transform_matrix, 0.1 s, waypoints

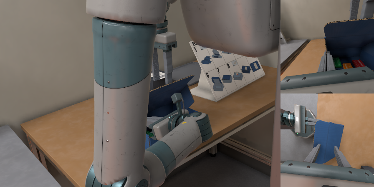R 509 -86 1020, -1 0 -100, 100 5 -1, 60. L 485 20 902, 96 9 -26, 11 -99 6, 2. Base. Camera -343 500 1402, 80 -46 -38, -53 -84 -10
right matrix: -0.047 0.999 -0.006 0.509 0.999 0.047 -0.003 -0.086 -0.003 -0.006 -1.000 1.020; gripper: 0.060
left matrix: 0.255 0.108 0.961 0.485 0.082 -0.993 0.090 0.020 0.963 0.056 -0.262 0.902; gripper: 0.002
base: 0.000 0.000 0.000

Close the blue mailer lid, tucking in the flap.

right matrix: -0.034 0.999 0.003 0.497 0.999 0.034 0.005 -0.086 0.005 0.003 -1.000 0.987
left matrix: 0.268 0.110 0.957 0.485 0.085 -0.992 0.090 0.020 0.960 0.057 -0.275 0.902; gripper: 0.000
base: 0.000 0.001 -0.001
